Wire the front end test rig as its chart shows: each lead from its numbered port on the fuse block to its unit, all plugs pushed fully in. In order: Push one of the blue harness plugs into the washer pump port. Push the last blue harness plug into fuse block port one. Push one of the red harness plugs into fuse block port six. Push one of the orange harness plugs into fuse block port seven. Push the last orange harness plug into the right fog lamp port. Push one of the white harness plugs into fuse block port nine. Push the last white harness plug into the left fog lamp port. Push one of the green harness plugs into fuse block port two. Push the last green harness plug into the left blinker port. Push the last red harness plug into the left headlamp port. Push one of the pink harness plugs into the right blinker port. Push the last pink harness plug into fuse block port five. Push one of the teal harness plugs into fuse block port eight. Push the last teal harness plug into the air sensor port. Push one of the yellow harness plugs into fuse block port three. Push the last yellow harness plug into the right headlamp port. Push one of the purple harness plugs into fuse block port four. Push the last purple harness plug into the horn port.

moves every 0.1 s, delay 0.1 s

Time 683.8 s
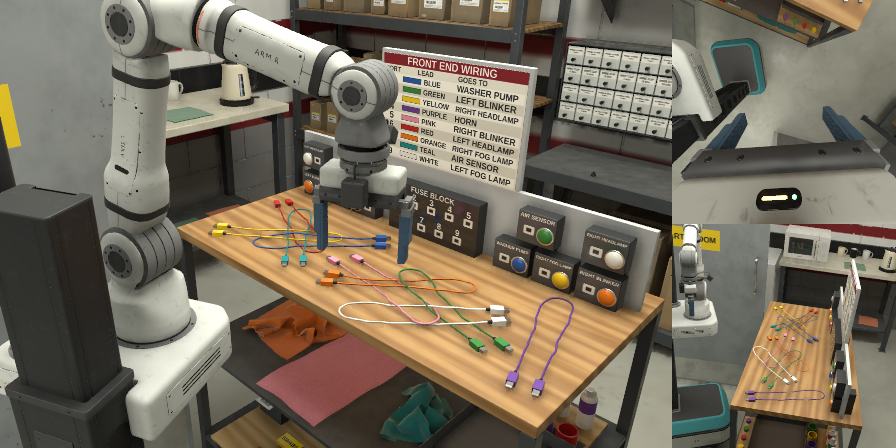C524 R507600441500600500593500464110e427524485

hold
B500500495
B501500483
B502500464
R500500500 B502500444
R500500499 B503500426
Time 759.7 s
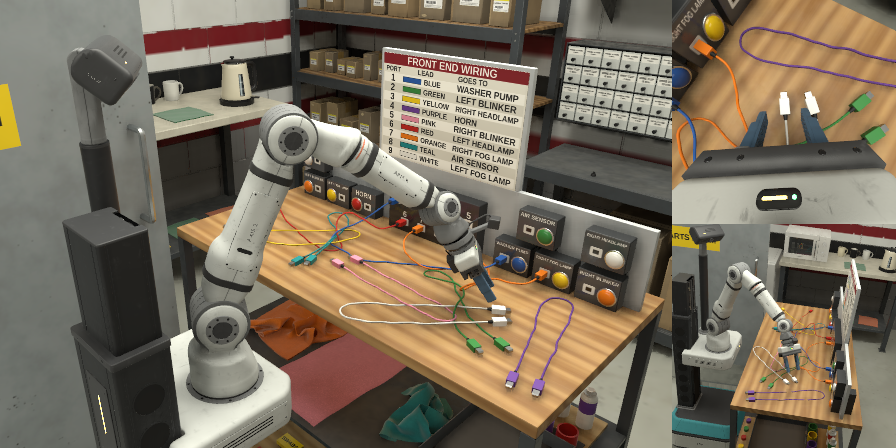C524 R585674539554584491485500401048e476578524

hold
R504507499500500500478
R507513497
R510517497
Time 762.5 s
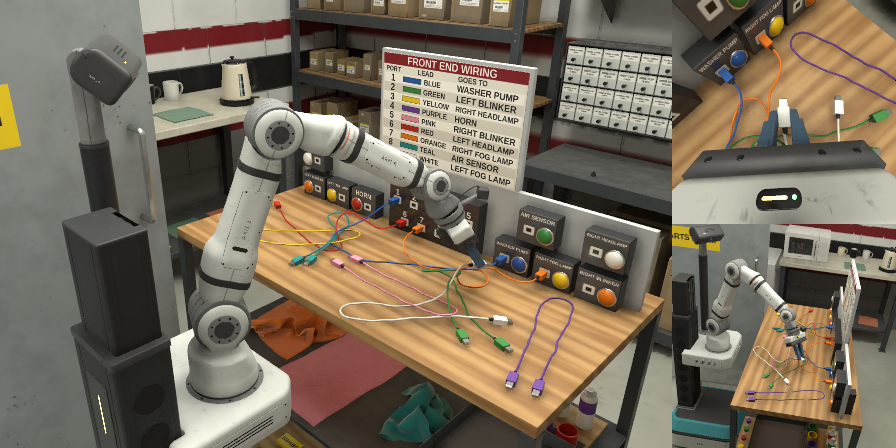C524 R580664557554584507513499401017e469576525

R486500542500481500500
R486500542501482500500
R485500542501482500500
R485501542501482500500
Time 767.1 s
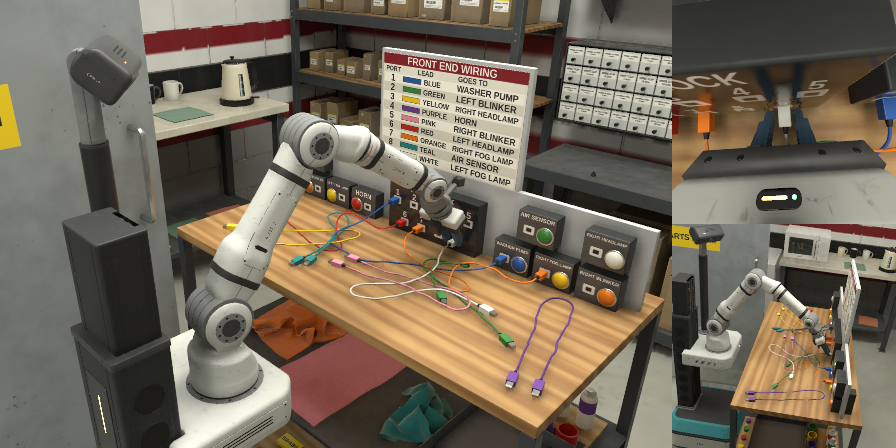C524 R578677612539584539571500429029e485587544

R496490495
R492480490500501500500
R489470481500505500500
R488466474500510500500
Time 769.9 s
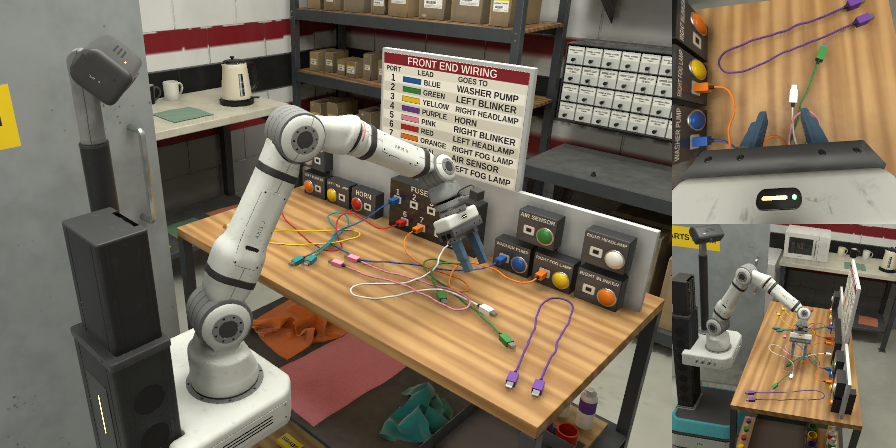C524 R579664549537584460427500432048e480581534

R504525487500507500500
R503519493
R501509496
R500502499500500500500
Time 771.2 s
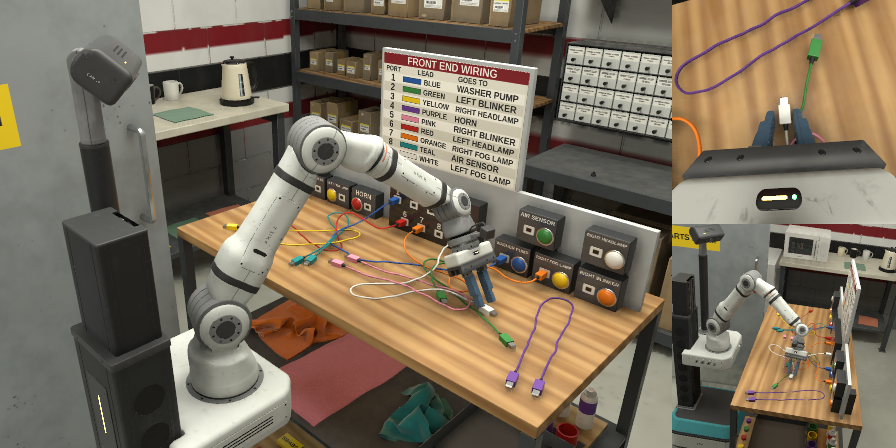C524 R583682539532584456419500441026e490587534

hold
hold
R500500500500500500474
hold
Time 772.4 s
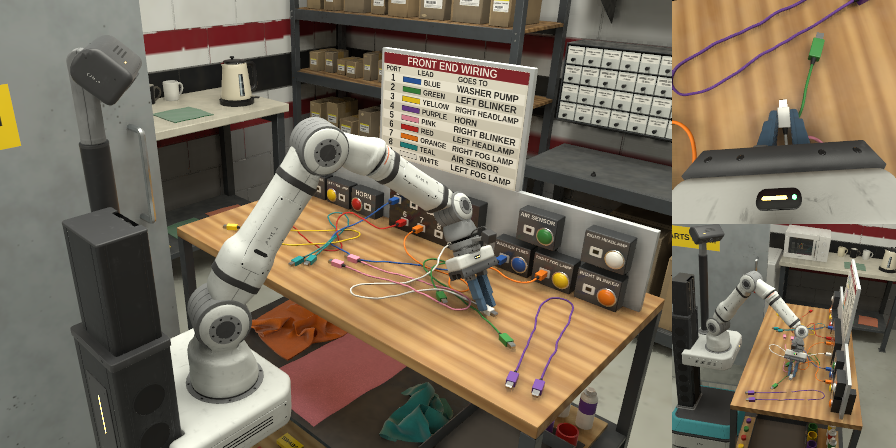C524 R584683538532584456419500441017e491587534

R494480489500499500500
R487470483500498500500
R479466479500497500500
R469468477500495500500
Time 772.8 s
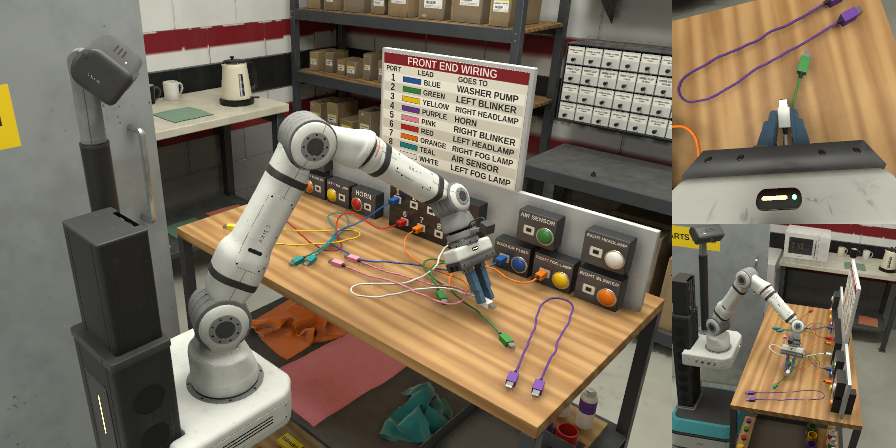C524 R580674533533584457421500439017e485583531

R461473478500493500500
R454478484500491500500
R450482491500488501500
R448487501499486501500
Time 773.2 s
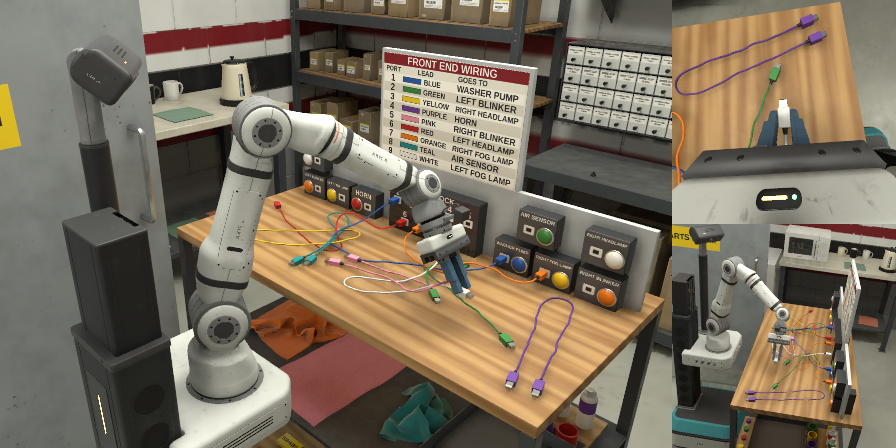C524 R563663524539584461429501430017e464574522

R449491511500484501500
R453495518500484501500
R460497518500485500500
R471499515500489500500
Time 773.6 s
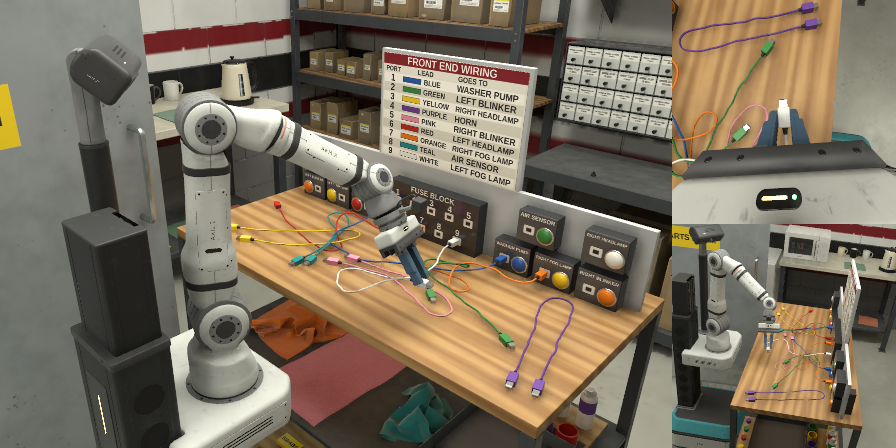C524 R542660529546584471446500416017e441570514

R481499511500493501500
R491500506
hold
R500500500501499500500
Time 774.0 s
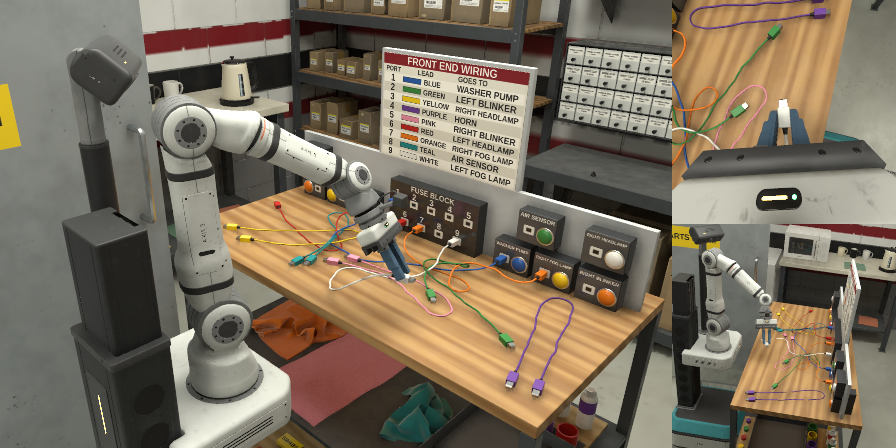C524 R535660532548584475454500411017e432571510

hold
R500499500500500500500
hold
hold
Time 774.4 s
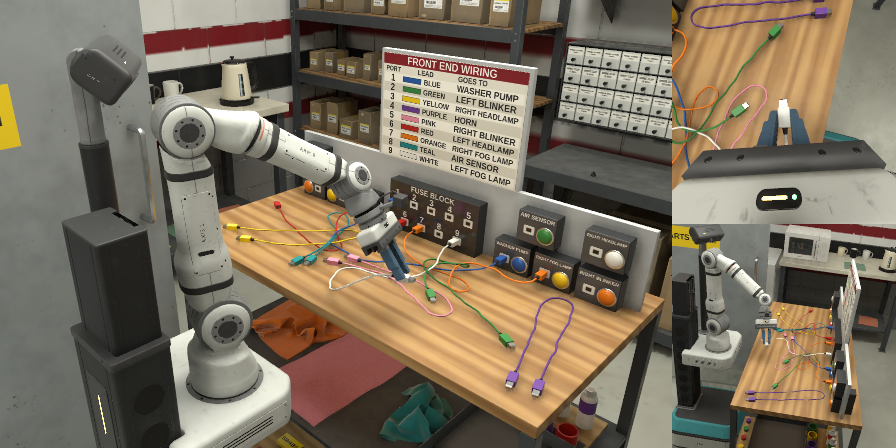C524 R535660532549584475455500411017e431571510

hold
R500500500
hold
hold
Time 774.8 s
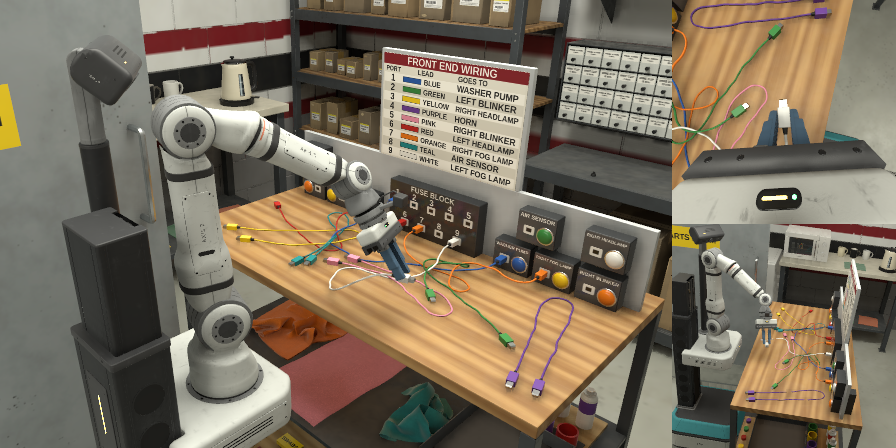C524 R535660532549584475455500411017e431571510

R501500511500496500500
R502500524500492500500
R504500539500487500500
R505500548500484500500
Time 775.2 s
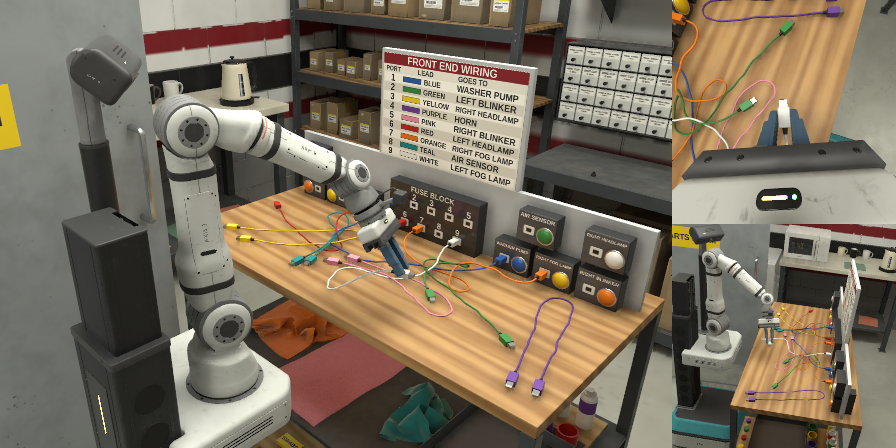C524 R535660539550584479462500408017e433571510

R505500554501482500500
R504500556501481500500
R502500556501481500500
R499500557500481500500
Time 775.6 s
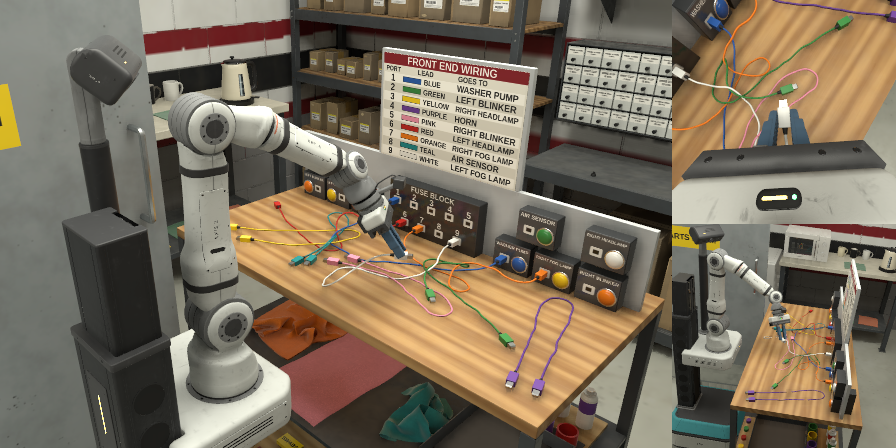C524 R537660562554584493487500401017e439570513

R494501557500481500500
R489501557501481500500
R485501556501481500500
R484501555501482500500
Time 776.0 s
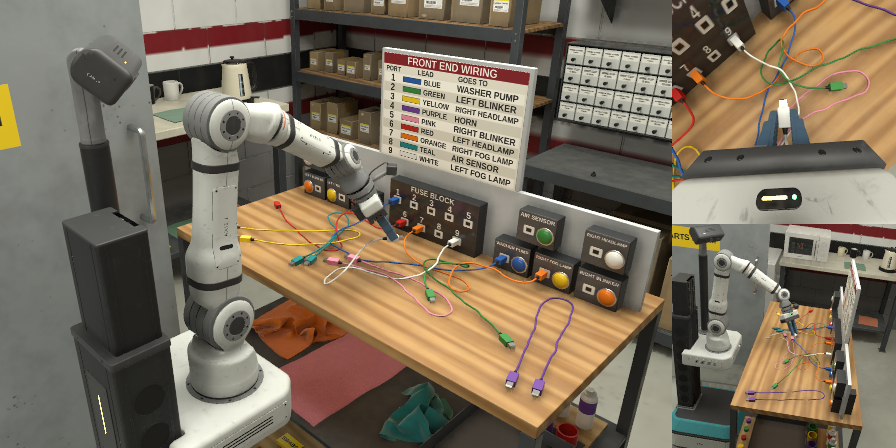C524 R533660585554584507514500401017e445571519

R483502555501482500500
R482502555501482500500
R480502553500483500500
R479502551500484501500
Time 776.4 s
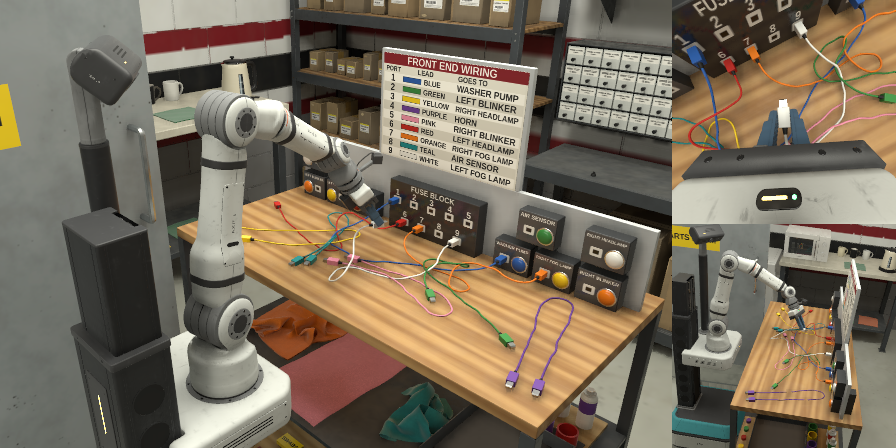C524 R526661608551584521539500408017e448572526

R478503548501486501500
R477503544501488500500
R476504541501489500500
R475504539500490500500
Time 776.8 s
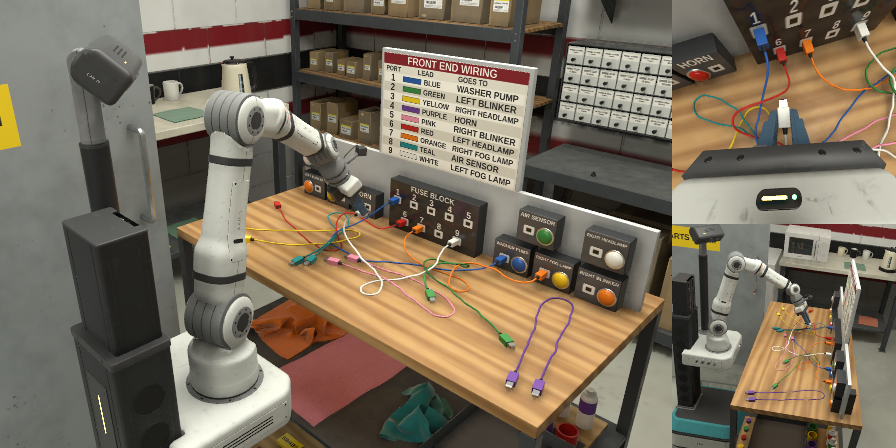C524 R516662628546584530556500417017e450573535

R475505537500491500500
R476505536500491500500
R478506535501493500500
R479506535501494500500
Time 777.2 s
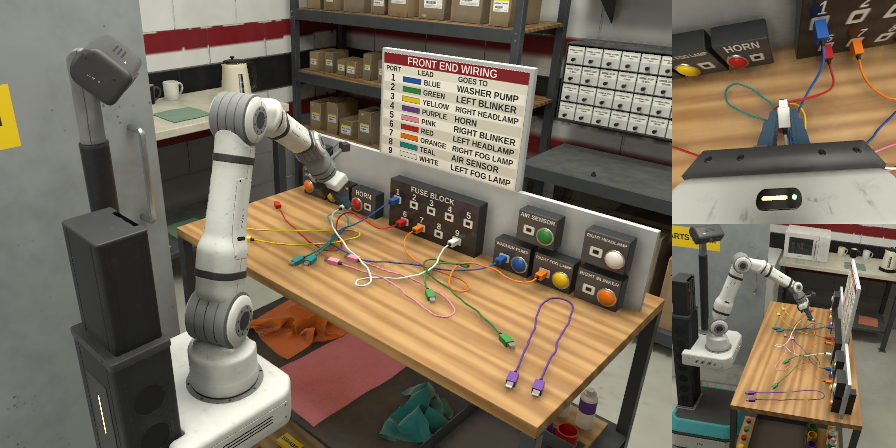C524 R506664643541584536566499425017e451576543

R480507533501496500500
R482508531500497500500
R484509530
R485509530
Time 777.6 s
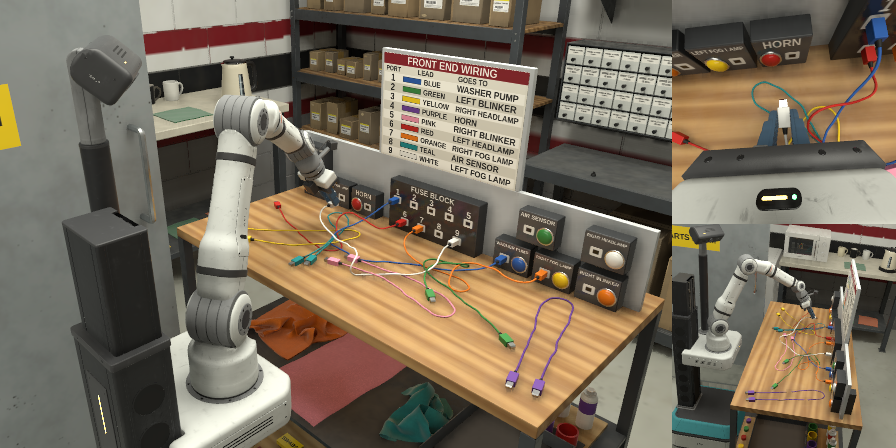C524 R497667657539584538570499429017e451579553

R487509529501499500500
R489509530
R494510530
R499511530
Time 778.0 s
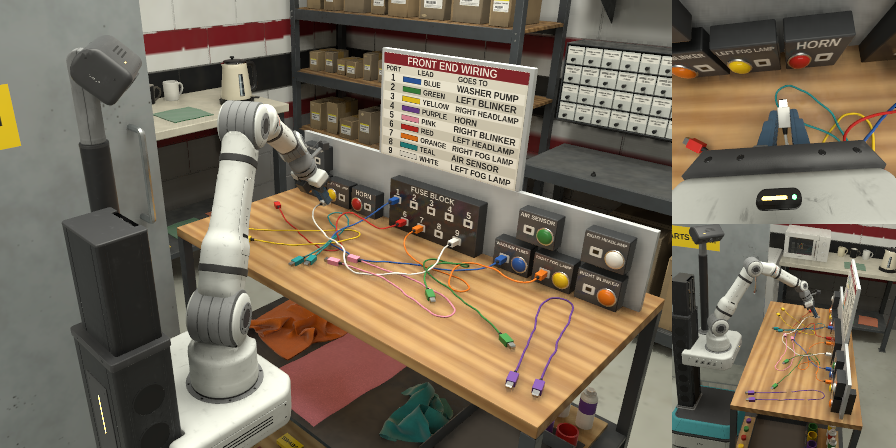C524 R492671670539583539571500429017e450584563

R505511529
R510510527
R512508521
R511505514
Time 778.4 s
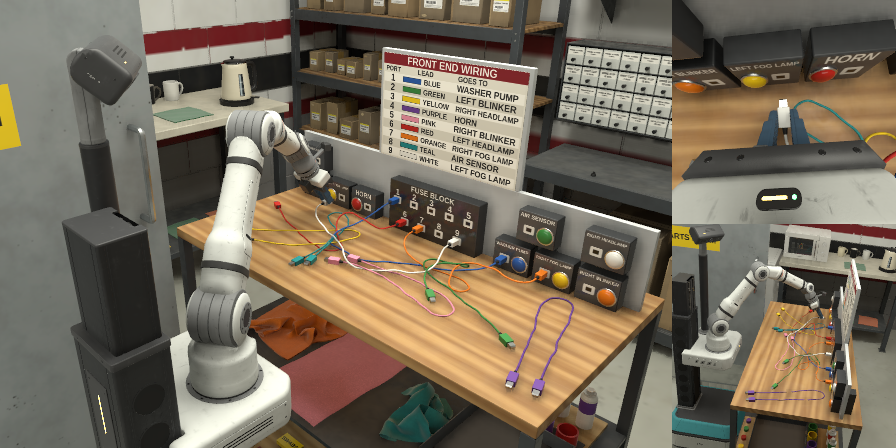C524 R495676682539584539571500429017e452592574

R507502507
hold
hold
hold
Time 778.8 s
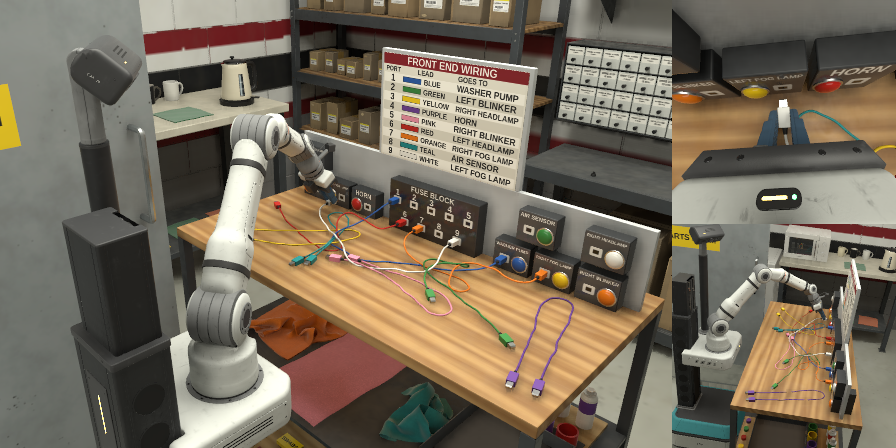C524 R497677685539583539571500429017e454595578

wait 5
R501500501
R503499503
R504499504
R505499503
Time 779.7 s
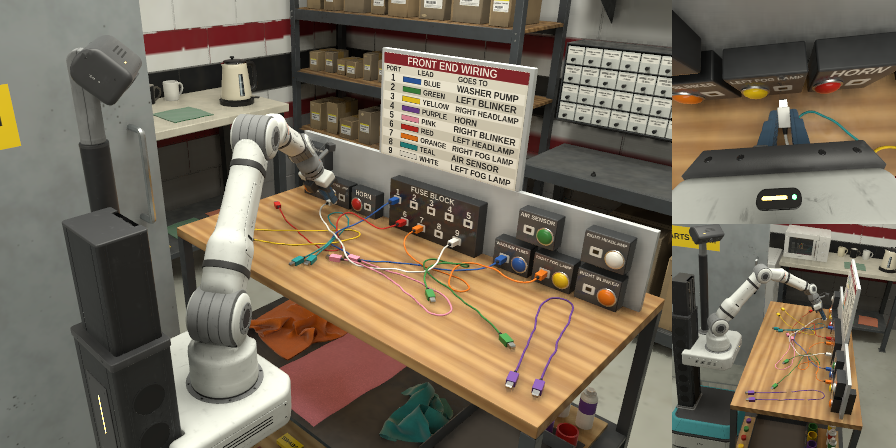C524 R498677685539583539571500429017e454596578

R505499503
R504499504
R504499504
R504500504
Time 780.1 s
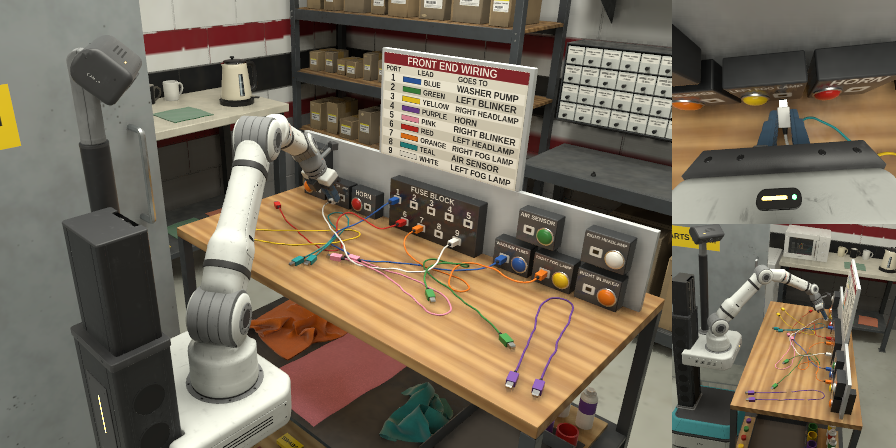C524 R499676687539583539571500429017e455597579

R504500504
R504499504
R505500504
R506500505
